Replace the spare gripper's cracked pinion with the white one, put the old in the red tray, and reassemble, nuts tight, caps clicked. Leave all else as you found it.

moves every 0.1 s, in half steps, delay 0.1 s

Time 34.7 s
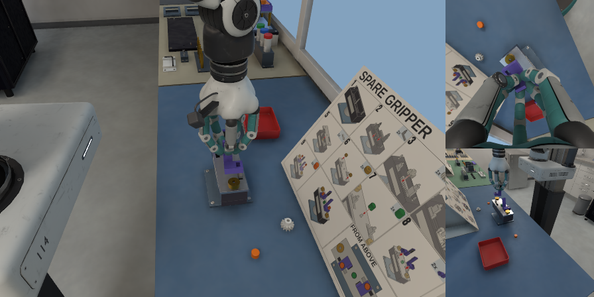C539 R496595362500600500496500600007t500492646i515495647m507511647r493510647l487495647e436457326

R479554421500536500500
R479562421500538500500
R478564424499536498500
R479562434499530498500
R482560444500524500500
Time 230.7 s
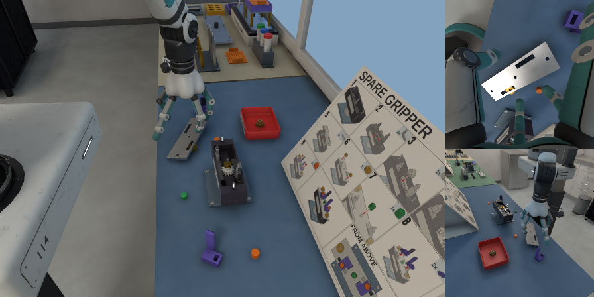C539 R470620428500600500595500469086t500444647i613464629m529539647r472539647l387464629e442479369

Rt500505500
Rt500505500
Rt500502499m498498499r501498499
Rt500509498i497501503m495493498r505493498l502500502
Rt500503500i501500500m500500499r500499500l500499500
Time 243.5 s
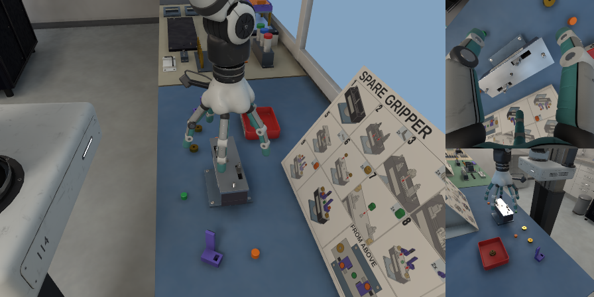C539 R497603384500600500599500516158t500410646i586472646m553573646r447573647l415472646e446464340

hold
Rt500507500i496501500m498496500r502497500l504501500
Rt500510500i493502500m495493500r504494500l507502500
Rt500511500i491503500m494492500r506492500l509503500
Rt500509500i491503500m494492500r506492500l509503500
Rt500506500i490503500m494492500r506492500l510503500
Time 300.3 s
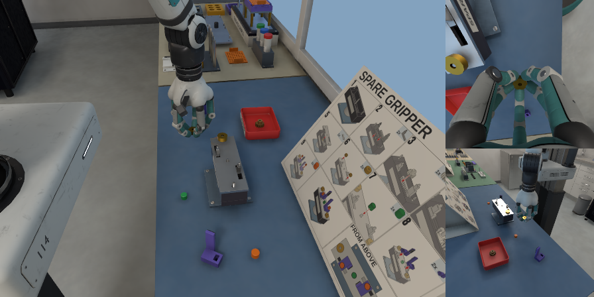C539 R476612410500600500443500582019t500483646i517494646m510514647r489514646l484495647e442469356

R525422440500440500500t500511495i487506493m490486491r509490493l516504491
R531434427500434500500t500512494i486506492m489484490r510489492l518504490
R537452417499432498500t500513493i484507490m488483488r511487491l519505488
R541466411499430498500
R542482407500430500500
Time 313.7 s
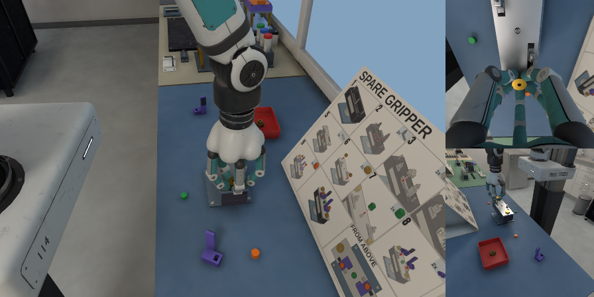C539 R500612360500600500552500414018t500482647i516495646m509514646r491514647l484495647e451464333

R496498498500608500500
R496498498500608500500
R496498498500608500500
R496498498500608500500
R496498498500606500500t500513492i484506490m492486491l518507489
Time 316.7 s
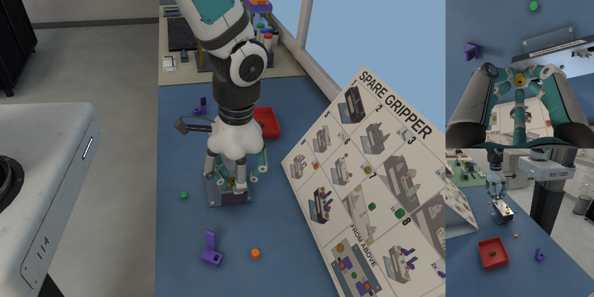C539 R500609360500600501577500563030t500477647i522493647m514519647r486519646l478492646e449463332

R499498498499392498500
R497498497499392498500
R497498497500394500500
R499498498500394500500
R499500498500392500500
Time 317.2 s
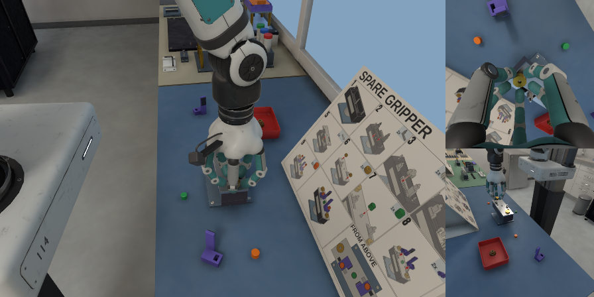C539 R500609360500600500489500599030t500477647i522493647m514519647r486519646l478492646e449463332

R499500498500392500500
R499498498500394500500
R497498497502394499500
R497498497502392499500
R497498497500392500500
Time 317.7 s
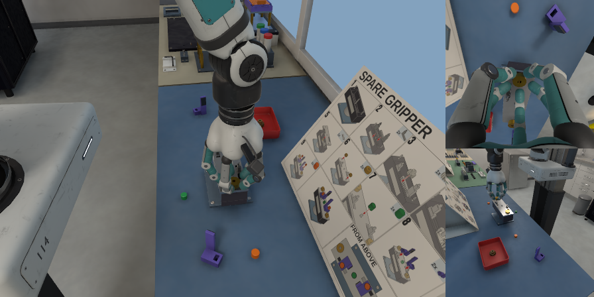C539 R500609360500600501411500545030t500477647i522493647m514519647r486519646l478492646e449463332

R499498498500394500500
R499506498500402500500
R499514498502416499500
R499512498502450499500
R497502497500482500500
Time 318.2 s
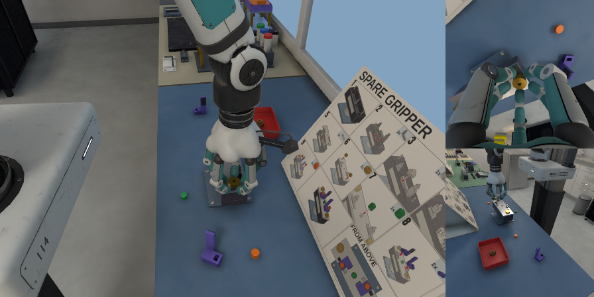C539 R500612360500600501405500469030t500477647i522493647m514519647r486519646l478492646e451464333

hold
hold
R499498498499502498500t500502500i498500500m499499500r500499500l501501500
R499498498499506498500t500505500i495501500m497496500r502497500l504502500
R499498498502512499500i495502500
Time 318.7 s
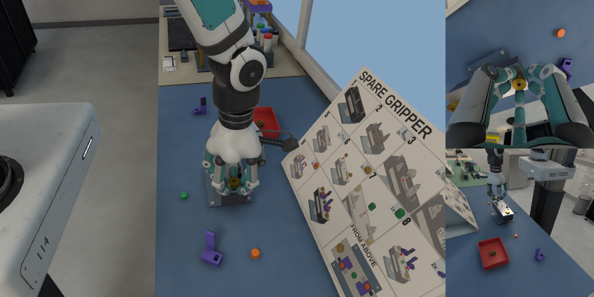C539 R500612360500600500405500470028t500479647i521493647m513518647r487518646l479493646e451464333

R499498498502522499500t500505500i494502500m497496500r503497500l504502500
R499498498500554500500t500500499i494502499m497496500r503496500l504501500
R499498498500588500500t500499500i499500499m497496500l500499500
R497500497500604500500t500503499i496502498m498498499r501498499l503500499
R499500498500608500500t500508497i489504494m493493494r505493495l510503495
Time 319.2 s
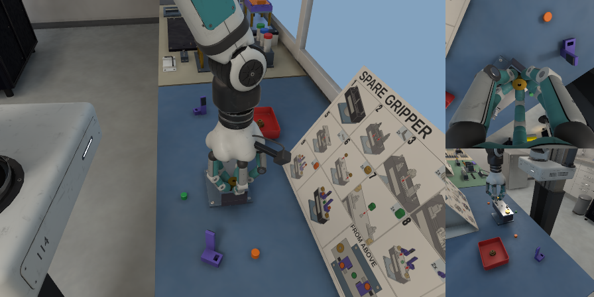C539 R500611360500600500404500527021t500481647i517494647m511514648r489515647l481494647e450464333

R499500498501608502500t500513494i483506491m489488490r509487491l517505491
R499498498502608499500t500514493i481506489m488485489r510485490l519506489
R499498498500608500500r510485490
R499498498500608500500m488486489
R499498498500608500500
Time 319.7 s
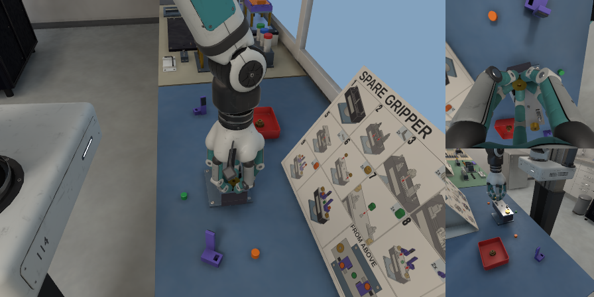C539 R500612360500600500470500596018t500483646i515496646m511513646r490515646l483495646e451464333

R499498498500606500500l517506490
R499498498500608500500
R499498498502608499500
R499498498502608499500
R500498497500608500500
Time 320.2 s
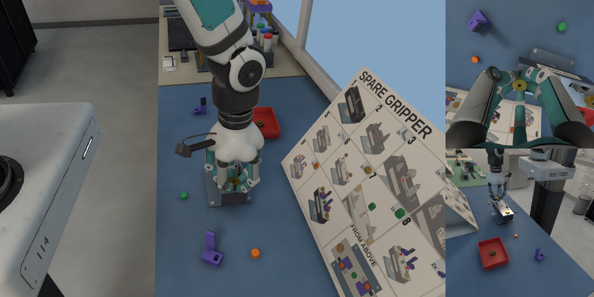C539 R499612360500600500564500577018t500483646i515496646m511513646r490515646l483495646e451464333

R500498497500608500500l517507490
R500498497500608500500
R499498496502606499500t500513493i482504489m487487490l516507490
R499498496502606499500
R499498496500608500500
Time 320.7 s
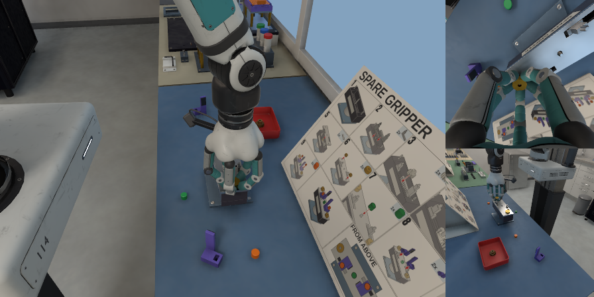C539 R500612360501600500599499489018t500483646i515495646m511513647r491515646l483495646e451464333

R499498496501608502500
R499498496500608500500
R497498497500608500500
R497498497500608500500i482505489m486488490l516507490
R496498495500608500500
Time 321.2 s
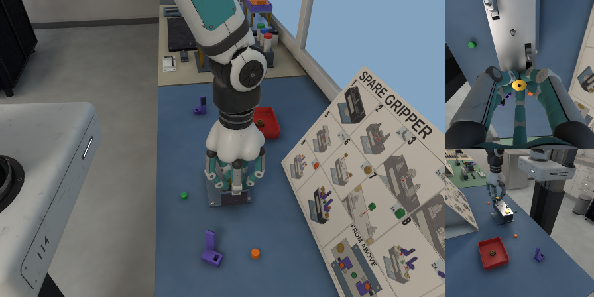C539 R500612360500600500544500410018t500483646i515495646m511513647r491515646l483495646e451464333

R496498495500608500500
R496498495500608500500
R496498495500608500500
R496498495500606500500
R495498497500606500500
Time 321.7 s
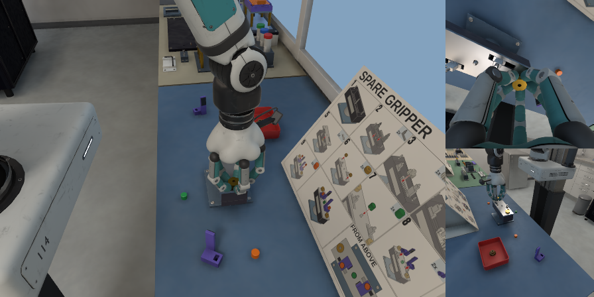C539 R500612360500600500449500414018t500483646i515495646m511513647r490515646l483495646e451464333

R496498498500580500500
R496498498500538500500
hold
hold
Rt500510495i487504493m490491493r507489493l512506493
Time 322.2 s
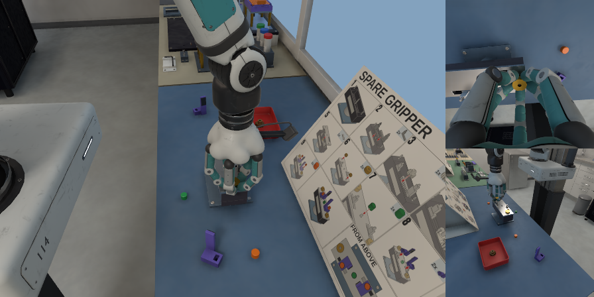C539 R500612360501600500422501438018t500483646i515495646m511513647r490515646l483495646e451464333

R496498498501494502500t500503498i496501498m497497498r502497498l504502498
R496496498501490502500t500499500i501500500m500501500r500501500l499500500
R496494498500480500500
R496488498500446500500t500499500m500500499r499500500l499500500
R497484497500412500500i500499499m500500499r499501499
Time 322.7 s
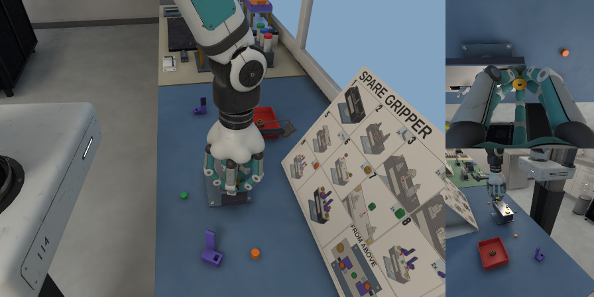C539 R500611360500600500436500423022t500481647i519495648m512515647r490516646l481495647e450463332

R497488497500396500500t500497500i501498499m502502500r498503500l497499500
R497496497500394500500t500495499i504497499m503504500r497504500
R499500498500394500500i504498500m502504501r498502501
R499498498500392500500t500498500i503499500m501503500l499499500
R499498498500392500500m500501500l499499500
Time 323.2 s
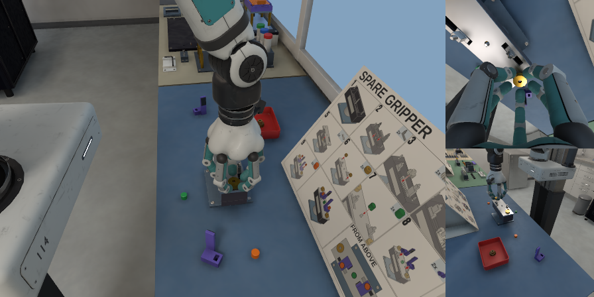C539 R500610360500600500528500404031t500476646i522493647m514518647r487519647l478494647e449463332

R497498497500394500500
R499498498500394500500
R499498498502392499500
R499498498502392499500
R497498497500394500500
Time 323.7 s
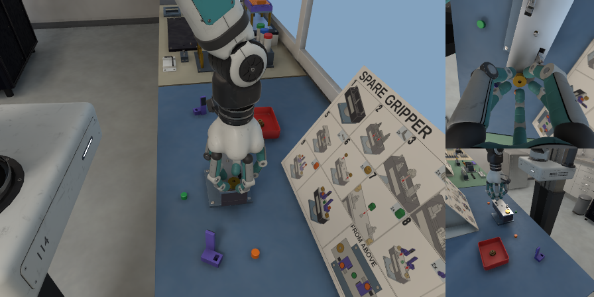C539 R500610360500600501596500470031t500476647i522493646m514519647r487519647l478493647e449463332

R497498497500394500500
R499498498500392500500
R499498498500392500500
R499498498499392498500
R497500497499394498500
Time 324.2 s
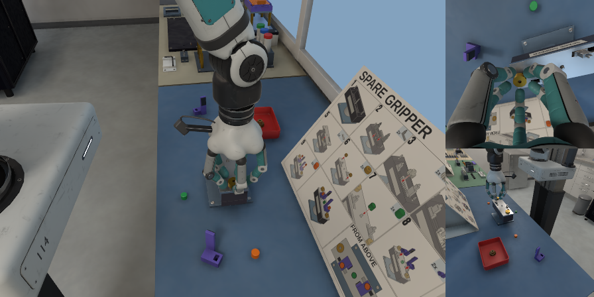C539 R500610360500600500577500564031t500476647i522493646m514519647r487519647l478493647e449463332

R497498497500394500500
R499498498500392500500
R499498498500392500500
R499498498500394500500
R499498498500394500500
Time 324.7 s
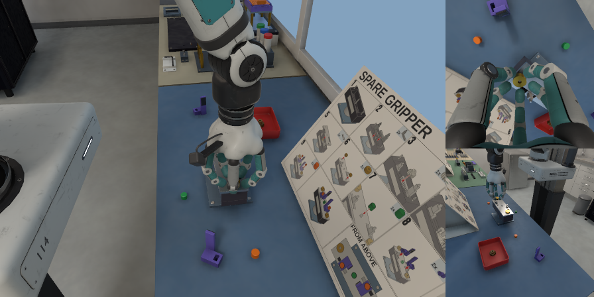C539 R500610360500600500489500599031t500476647i522493646m514519647r487519647l478493647e449463332

R499498498500392500500
R497498497500392500500
R497498497500394500500
R497498497502394499500
R499498498502392499500
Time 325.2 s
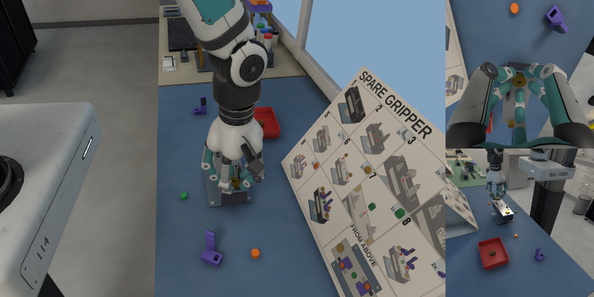C539 R500610360500600500411500546031t500476647i522493646m514519647r487519647l478493647e449463332

R499500498500394500500
R499508498500402500500
R499514498500416500500
R497510497500450500500
R499502498502482499500
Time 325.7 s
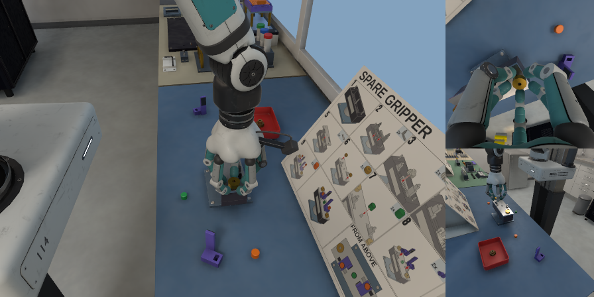C539 R500612360500600500405500469031t500476647i522493646m514519647r487519647l478493647e451464333

hold
hold
R497498497499502498500t500502500i499501500m498499500r501498500l502500500
R497498497499504498500t500505500i496502500m496496500r503495500l505501500
R499498498500510500500t500505500
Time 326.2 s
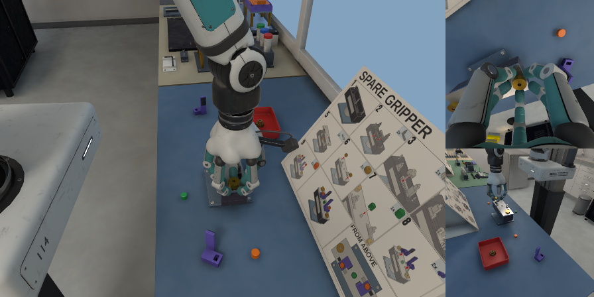C539 R500612360500600500405500469028t500478647i521493647m513518647r487518647l479493647e451464333

R499498498500522500500t500505500i495501500m497495500r504495500l505502500
R499500498500556500500t500500499i495501500m497495500r504495500l505502500
R499500498500588500500t500499500i499500500m497495500r500499499l501500500
R500500497500604500500t500506497i494503496m495495496r503493496l507501496
R500500497500608500500t500512495i487505492m491491492r506488492l514503492
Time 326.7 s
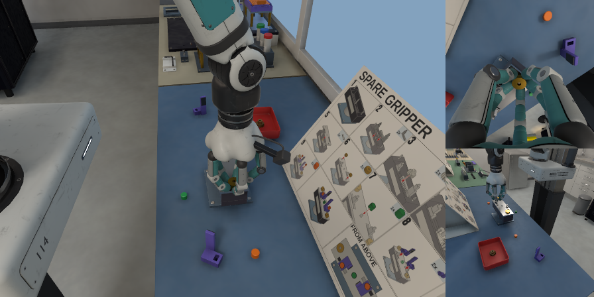C539 R499612360500600500404500526020t500481647i517494647m511512648r490515647l481495648e451464333

R500500497502610499500t500515492i483506489m487487488r511483488l521504487
R500498497502608499500t500513493i484505491l520503488
R499498498500608500500l520502489
R499498498500608500500i485503491l520501489
R500498497500608500500t500512494r511484489
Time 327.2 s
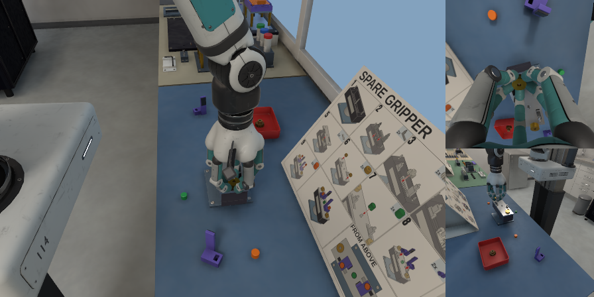C539 R500612360500600500470500595018t500483646i516496646m510512646r490514646l483496646e451464333

R499498496500608500500
R499498496500608500500
R499498496500608500500
R499498496500608500500m486488489l520501489
R497498497500608500500
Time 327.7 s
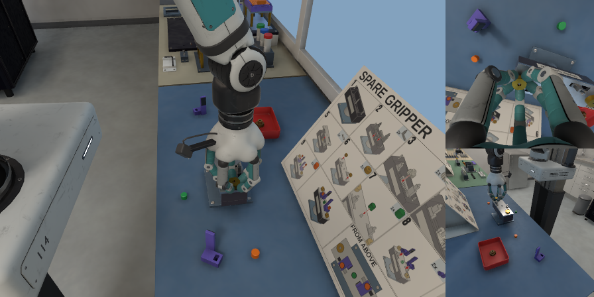C539 R500612360500600500564500577018t500482646i517496646m510512646r490514646l483496646e451464333

R496498495500608500500
R496498495500606500500
R496498495500606500500i484502491l520500488
R496498495502608499500
R496498495502608499500
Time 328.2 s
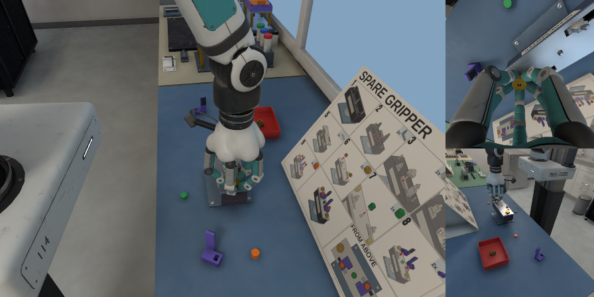C539 R500612360500600500599499488018t500482646i516495646m510513646r490513646l483495646e451464333

R496498495501608502500
R496498498501608502500
R496498498500608500500
R496498498500608500500
R496498498500608500500
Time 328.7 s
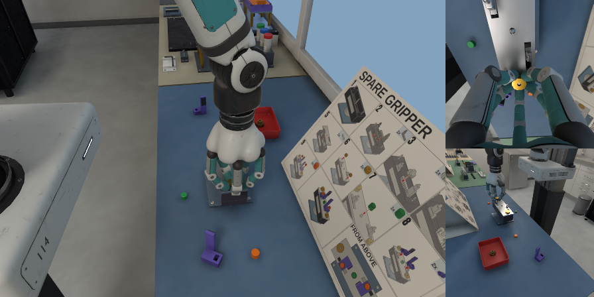C539 R500612360500600500544500410018t500482646i516495646m510512646r490513646l483495646e451464333

R496498498500608500500i484501492m485489489r511485490l520499489
R496498498500608500500
R497498500500608500500
R497498500500608500500t500513493i484502491m486490490r505482490
R497498500500608500500
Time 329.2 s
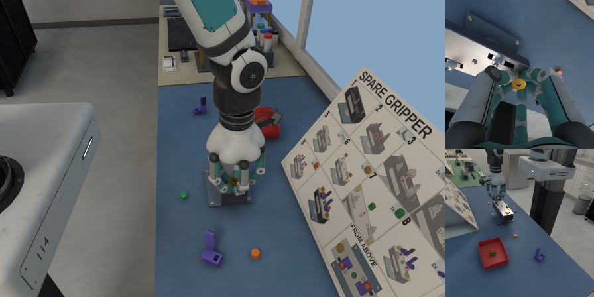C539 R500612360500600500449500414017t500482646i516495646m509513646r494515646l483494646e451464333

R497498500500580500500m487489490r504482490l521501488
R497498500499538498500
hold
Ri485501492m489489491r503482491l520502489
Rr505483491l519503489
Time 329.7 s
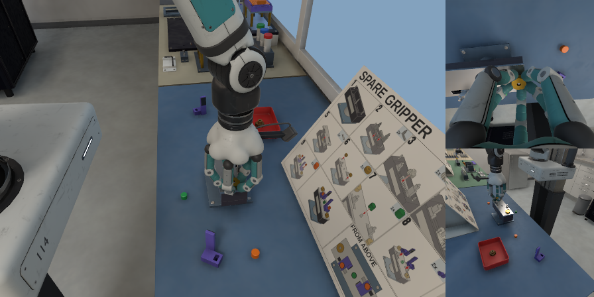C539 R500612360500600500422500438017t500482646i516495646m509513646r493515646l483494646e451464333

R500498500500498500500t500506497i493500496m495495496r502492496l510501495
R498498501500496500500t500499500i500500501m499500500r501500500l501500500
R498496501500492500500i501500500m500501500r500501500l500499500
R500496500500488500500l499500500
R499492498500462500500t500500499i500499499m500500499r499500499l499500499
R499486498500424500500t500498499i500498499m500501499r499500499l498499499
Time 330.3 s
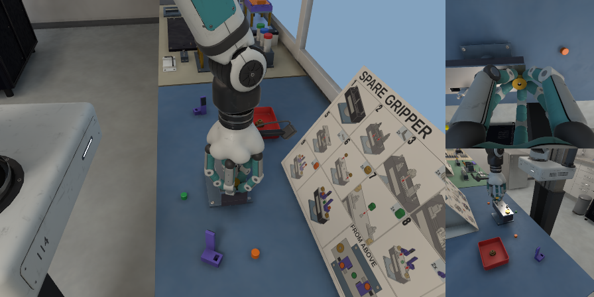C539 R500611360500600500431500428022t500480647i519496646m510515647r493517647l481494647e450464333

R499486498500400500500t500496500i503498499m502503499r497502499l496499500
R499492498500394500500t500496500l497499500
R497496497500392500500t500498500i502499500m502502499r498502500
R497498497500392500500m502502500r497502500
R497498497500394500500i501499501m502501501r497501501
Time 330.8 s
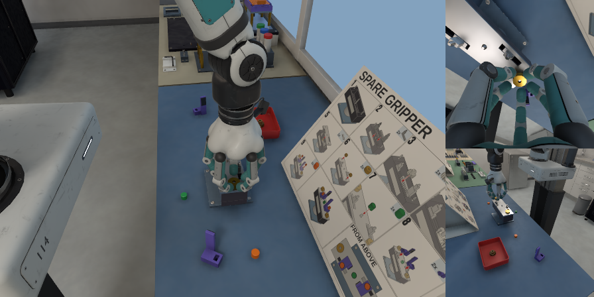C539 R500610360500600500520500402029t500476646i521494646m512518645r489519646l478493646e449463332

R497500497500394500500r497500501
R499500498500392500500
R499498498500392500500
R499498498500394500500
R497498497500394500500
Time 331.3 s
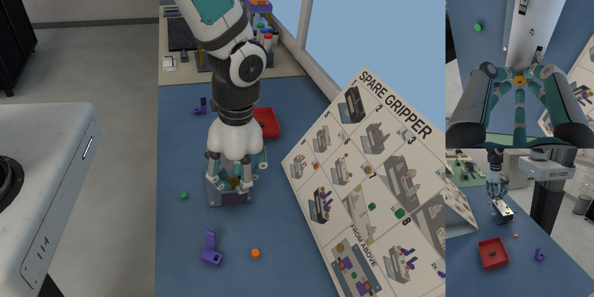C539 R500610360501600500593499463031t500476646i522493646m513519647r486519647l478493646e449463332

R497498497500392500500
R499498498500392500500
R499498498500394500500
R499498498500394500500
R499498498500392500500
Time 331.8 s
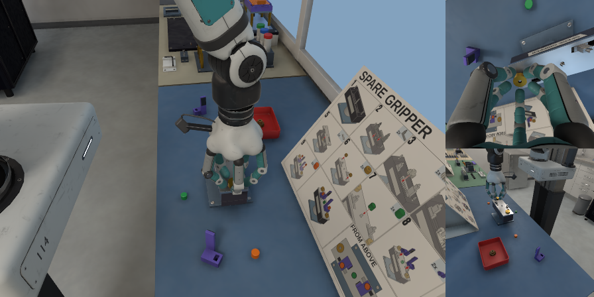C539 R500610360500600500582500557031t500476646i522493646m513519647r486519647l478493646e449463332

R499498498500392500500
R497498497499392498500
R497498497499394498500
R499498498500394500500
R499498498500392500500
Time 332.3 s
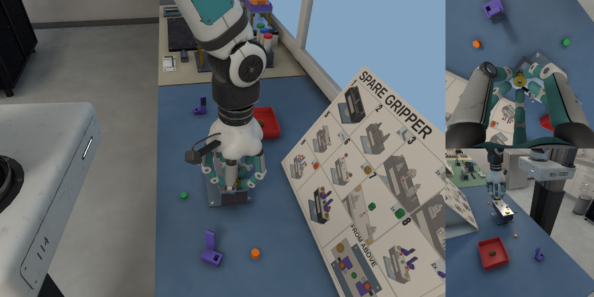C539 R500610360500600500497500600031t500476646i522493646m513519647r486519647l478493646e449463332

R499500498500392500500
R497498497500394500500
R497498497500394500500
R497498497500392500500
R499498498500392500500
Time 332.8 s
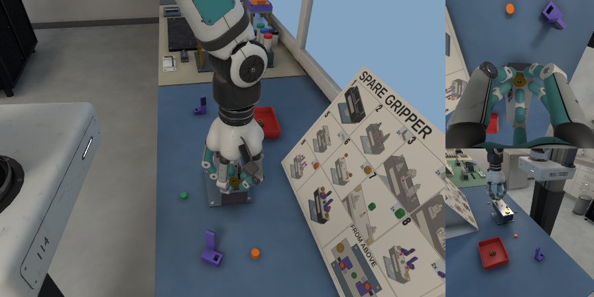C539 R500610360500600500415500552031t500476646i522493646m513519647r486519647l478493646e449463332

R499498498500394500500
R499504498502400499500
R499512498502408499500
R497512497500434500500
R499506498499470498500
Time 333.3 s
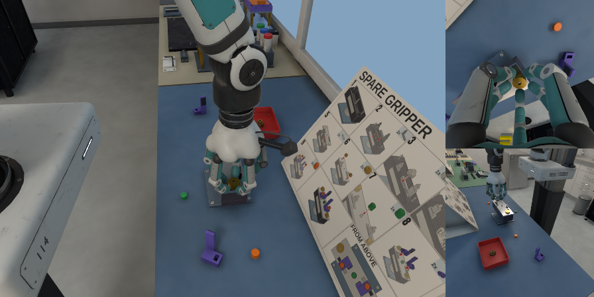C539 R500612360500600500404500471031t500476646i522493646m513519647r486519647l478493646e451464333

hold
hold
Rt500499500r500499500l499500500
R499498498500502500500t500503500i497501500m498497500r502497500l503501500
R499498498500504500500t500504500i496501500m497496500r502496500
R499498498502510499500i495501500m497496500r503496500l504502500
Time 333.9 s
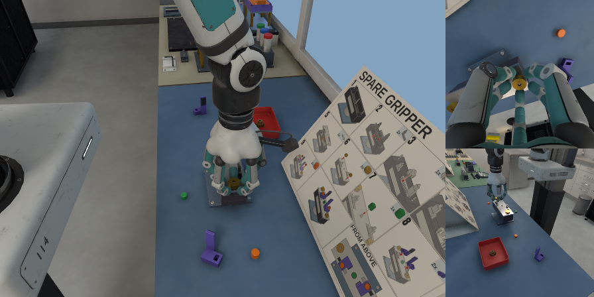C539 R500612360500600500405500469028t500477646i521493647m513518647r488518647l479493646e451464333

R497498497502522499500t500504500i495501500m497495500r503496500l504502500
R497498497500556500500t500504500i495502500m500499500r503496500l504502500
R499500498500590500500t500499500i495502500r500499500l500499500
R499500498500606500500t500508496i488505493m491489493r507488493l513503493
R499500498500608500500t500517489i476509482m484478483r514477482l524507483
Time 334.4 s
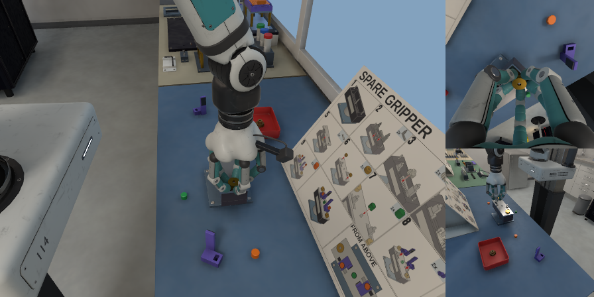C539 R500612360500600500402500518022t500480647i516494648m511515647r491516647l482494647e451464333

R499500498500608500500t500524484i468512473m480472475r519470473l533510475
R499498498502610499500t500522485m481474476
R500498497502610499500i471513475r516471475
R500496497500608500500t500521486r515470475l532508476
R500496497500608500500i471514476l532507476
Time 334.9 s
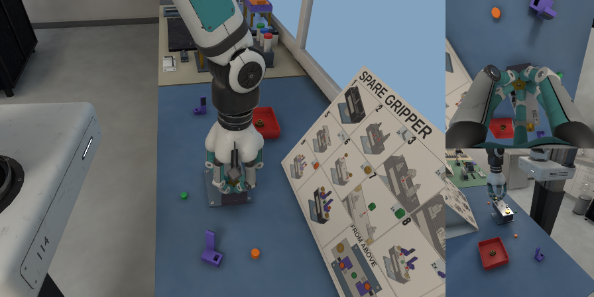C539 R499612360500600500463500593017t500483645i514493646m509512646r493515646l483496645e451464333

R500496497500608500500
R500496497500610500500
R500496497500610500500t500521487r514469475
R499496496500608500500
R499496496500608500500i471515476r513469475l532507476
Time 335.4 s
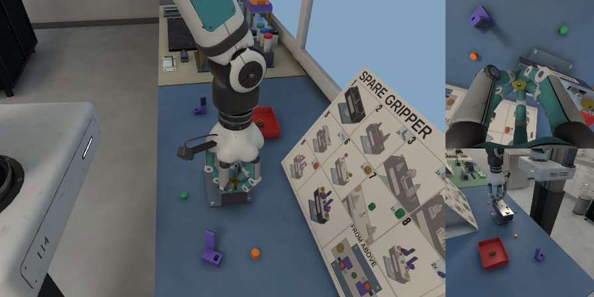C539 R500612360500600500558500581017t500483645i514493646m509512646r493515646l483496645e451464333

R499496496500610500500
R498496494500610500500
R498496494500608500500i471516475r513468475l532506476
R496496495500610500500
R496496495500610500500i472519475m479477477r510467475l533503476
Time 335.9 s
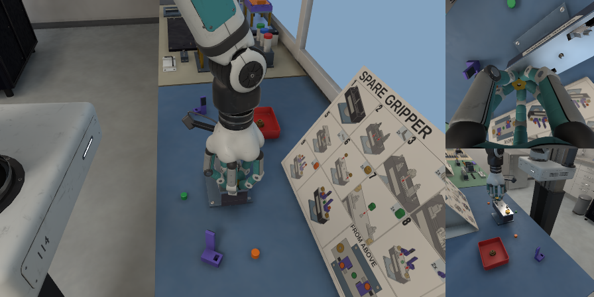C539 R500612360500600500600500495016t500483645i513491646m511510645r495515646l483498645e451464333

R496496495500610500500i473521475m477479477r507466475l534500476
R496496495500610500500i474523475m476480477r505465475l534497476
R496496495500610500500t500521486i475525475m475481477r504464475l534495476
R497496497500612500500i476527475m473483478r503463475l534492477
R499496498500606500500t500522486i476529475m470486479r507465475l533486478
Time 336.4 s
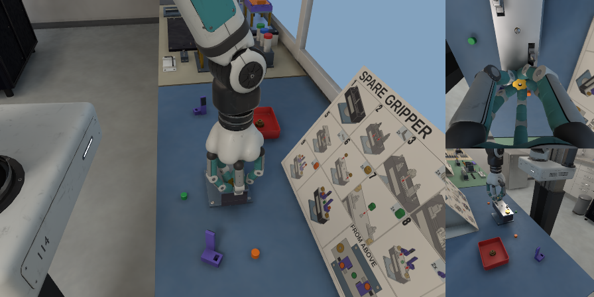C539 R500612360501600500550500414016t500483645i513491645m515504644r494515645l483505644e451464333

R493494498500568500500m471491482r506465475l536480477
Ri477526476m471493483r505464475l536476476
Rt501522485i477527476m470494482r504464474l536474476
Ri478528476m469495482r504463474
Rt500517490i480522482m475495487r505470481l533484480
